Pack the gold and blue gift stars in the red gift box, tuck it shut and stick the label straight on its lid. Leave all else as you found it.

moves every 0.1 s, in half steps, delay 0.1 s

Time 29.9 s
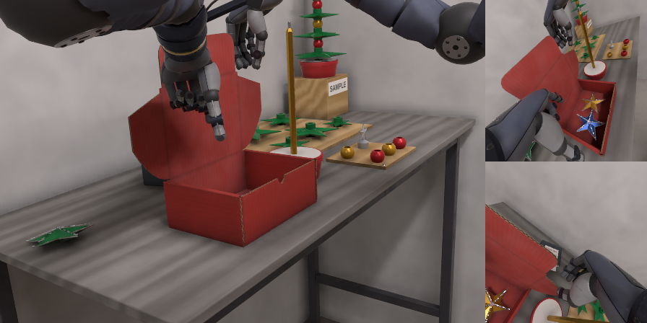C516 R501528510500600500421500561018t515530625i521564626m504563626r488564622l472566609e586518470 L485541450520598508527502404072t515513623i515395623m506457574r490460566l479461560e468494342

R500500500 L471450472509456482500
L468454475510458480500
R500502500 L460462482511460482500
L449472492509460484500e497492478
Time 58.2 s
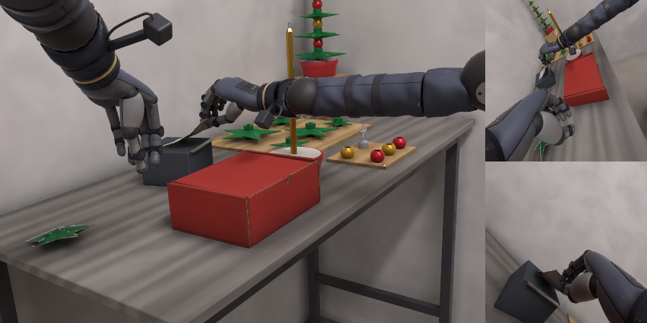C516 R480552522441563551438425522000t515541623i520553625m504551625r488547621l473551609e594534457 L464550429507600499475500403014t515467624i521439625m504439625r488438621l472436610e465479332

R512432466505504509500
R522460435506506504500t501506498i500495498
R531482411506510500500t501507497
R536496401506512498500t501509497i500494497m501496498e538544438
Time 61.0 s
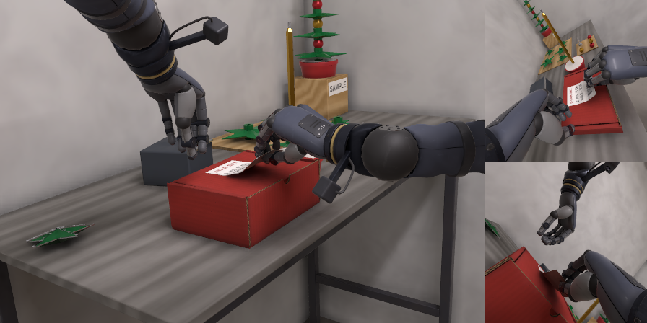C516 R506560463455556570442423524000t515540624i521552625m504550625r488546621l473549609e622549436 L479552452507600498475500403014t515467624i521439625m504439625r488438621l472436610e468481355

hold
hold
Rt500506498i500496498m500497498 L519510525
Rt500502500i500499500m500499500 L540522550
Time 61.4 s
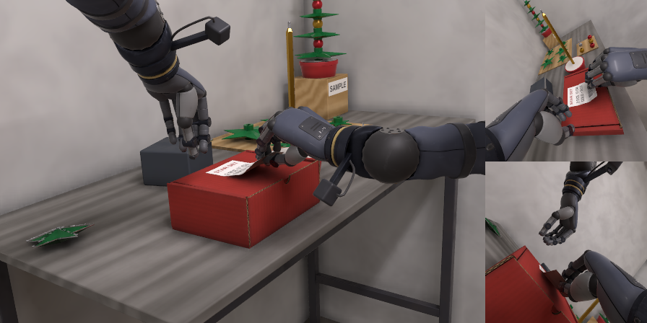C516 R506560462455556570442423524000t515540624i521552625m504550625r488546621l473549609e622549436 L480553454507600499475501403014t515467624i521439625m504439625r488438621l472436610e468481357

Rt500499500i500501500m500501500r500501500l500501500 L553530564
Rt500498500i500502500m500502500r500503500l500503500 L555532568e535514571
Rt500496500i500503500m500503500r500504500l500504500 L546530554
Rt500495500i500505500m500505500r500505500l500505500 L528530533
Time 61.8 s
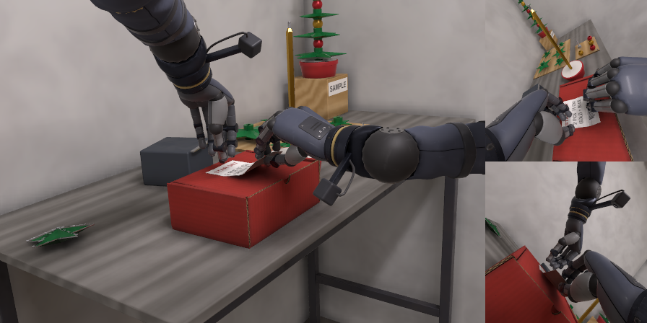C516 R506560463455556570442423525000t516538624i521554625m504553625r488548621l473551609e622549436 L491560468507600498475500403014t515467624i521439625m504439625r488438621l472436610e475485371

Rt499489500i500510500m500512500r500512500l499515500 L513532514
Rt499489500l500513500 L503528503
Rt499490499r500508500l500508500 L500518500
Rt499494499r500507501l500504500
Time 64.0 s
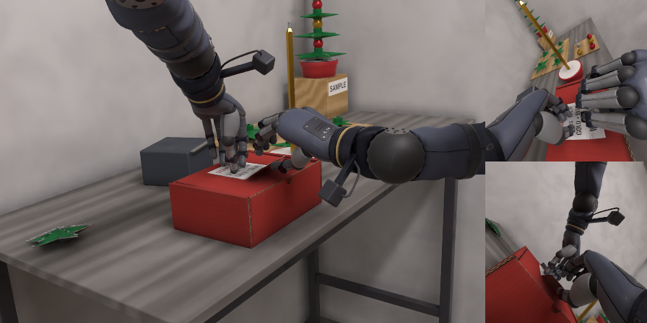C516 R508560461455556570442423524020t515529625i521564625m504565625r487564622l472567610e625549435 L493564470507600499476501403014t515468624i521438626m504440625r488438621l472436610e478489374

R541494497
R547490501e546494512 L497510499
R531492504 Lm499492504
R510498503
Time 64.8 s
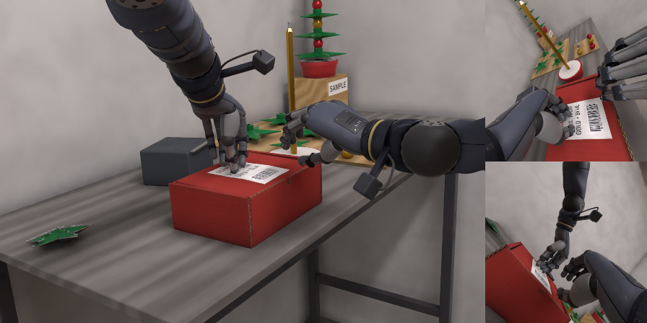C516 R518558460455556570442423524020t515529625i521564625m504565625r487565622l472567610e634549436 L493564470506600499476501403014t515468624i521438625m504440625r488438621l472436610e477489374

R532468540484500491500t500486500i500514500m500514500r500513500l500513500 L522468484
R543454551478500486500r500510500l500510499e536478543 L544470468m500500499e482456483
R551448557476500485500e534470558 L559486457m501506497e483458482
R553446558475500483500l500502500e533464567 L545508466m501507497e492480490
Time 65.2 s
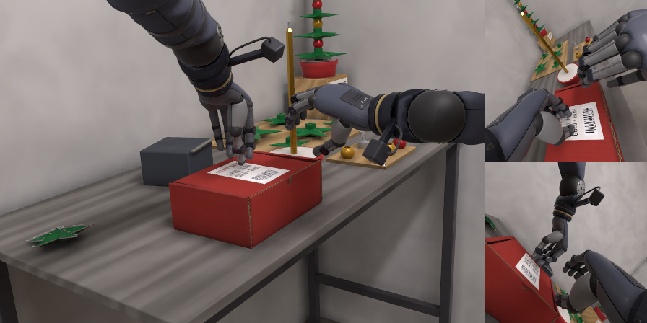C516 R525551469460567562436431534048t515515625i521578625m504579625r487578622l472581609e641544445 L500559465506600498476500403018t515468624i521438626m504432628r488438621l472436610e474481370

R549450557475500483500e528458571 L524524483
R540458550478500486500e522458564 L507530496
R532466540482500489500 L501530497m500501500
R520480521489500493500 L499518498
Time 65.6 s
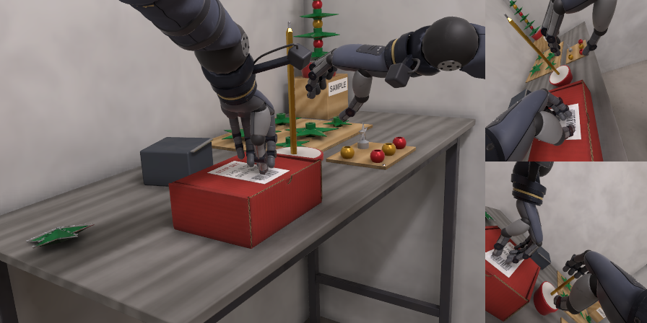C516 R536541480469581550429445544050t515514625i521579625m504579625r487579622l472582609e647535459 L505565461507600498476500403015t515468624i521438626m504438625r488438621l472436610e474482370

L501508497
hold
hold
hold
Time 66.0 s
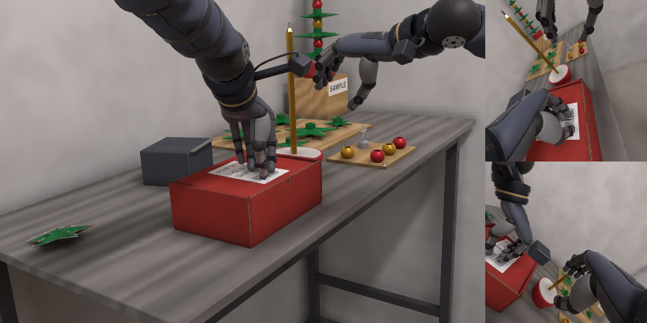C516 R538540482470583547428448546050t515514625i521579625m504579625r487579622l472582609e647534460 L505565462507600499476501403014t515468624i521439626m504439624r488438621l472436610e474483370

hold
L499508496m499499502
Li500500499m499498502
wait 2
L498478494t500505500i500495501m500493502r500496500l500496500
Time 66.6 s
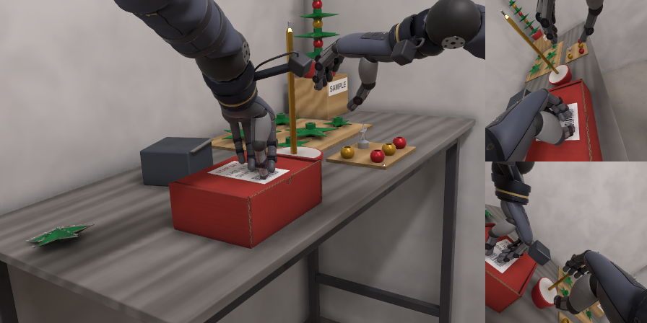C516 R538540482470583547428448546050t515514625i521579625m504579625r487579622l472582609e647534460 L505565462507600499475501403014t515468624i521439625m504440625r488438621l472436610e474483370

L494448489497496499500t500513500i500487501m500484502r500489500l501490500
L483432474500486500500t500517500i500483500m500481499r500483500l500487500
L473438450499476503500i500487500m500488499r500488500l500487500
L464450438499470503500r500493500
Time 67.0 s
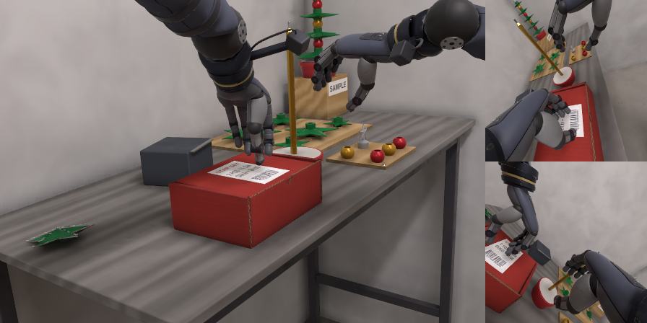C516 R537540482470583547428448546050t515514625i521579625m504579625r487579622l472582609e647534460 L502554457506600499483500402043t515481624i521425625m504422626r488424621l473424610e470473363

L460462433498468501500l500496499e474468431
L460466431498468501500e479476427
L460468433498466501500e483482425
L460468433499466503500
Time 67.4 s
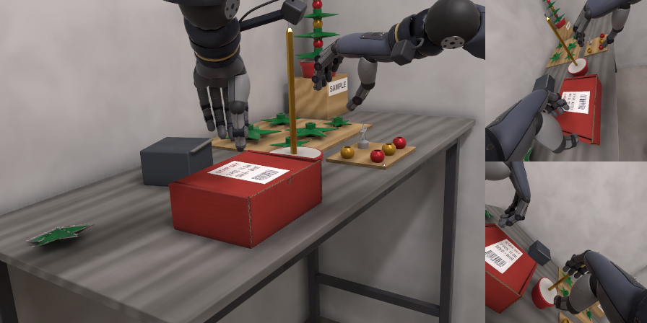C516 R537540482470583547428448546050t515514625i521579625m504579625r487579622l472582609e647534460 L494545442505600500507499400050t515486624i521421626m504420626r488421621l473419609e465468346

L463468434499468503500m500501500
L467470441498472501500
L473476452498476501500
L482486472498486501500
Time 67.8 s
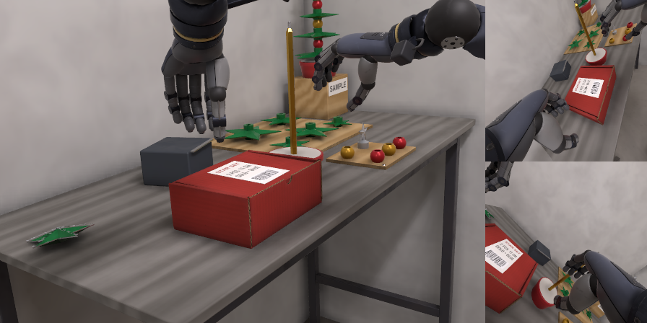C516 R537540482470583547428448546050t515514625i521579625m504579625r487579622l472582609e647534460 L486539429504600501530500405050t515486624i521421626m504421626r488421621l473418609e464466331

hold
L500500500
hold
hold
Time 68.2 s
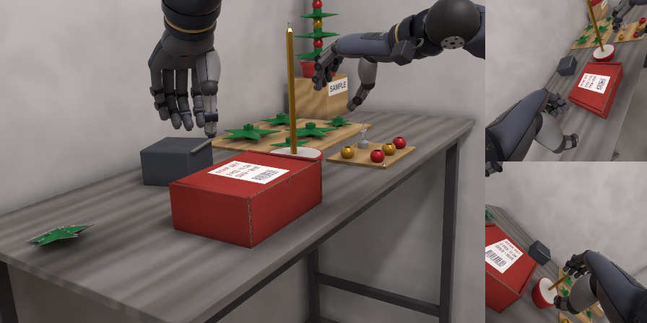C516 R537540482470583547428448546050t515514625i521579625m504579625r487579622l472582609e647534460 L484537427504600500534499406050t515486624i521421626m504421626r488421621l473418609e464466330

hold
hold
hold
hold
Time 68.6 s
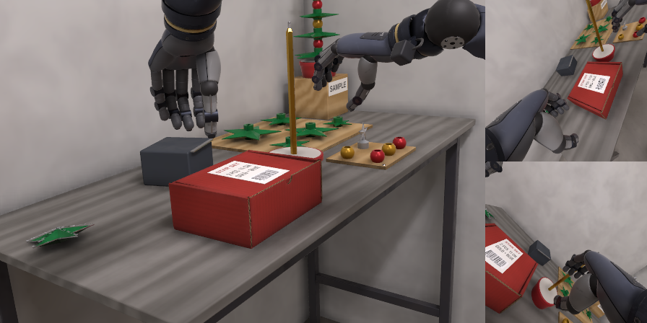C516 R537540482470583547428448546050t515514625i521579625m504579625r487579622l472582609e647534460 L484538426504600500534499406050t515486624i521421626m504421626r488421621l473418609e464466330

hold
hold
hold
hold
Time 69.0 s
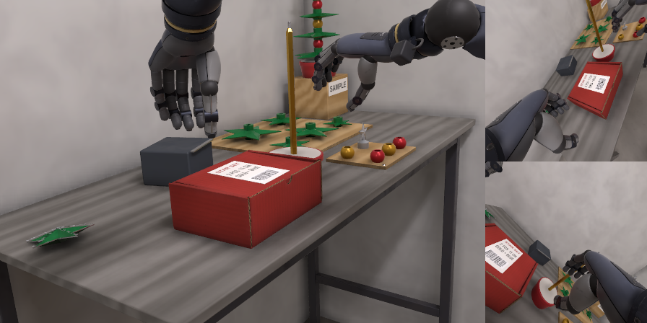C516 R537540482470583547428448546050t515514625i521579625m504579625r487579622l472582609e647534460 L484538426504600500534499406050t515486624i521421626m504421626r488421621l473418609e464466330

done
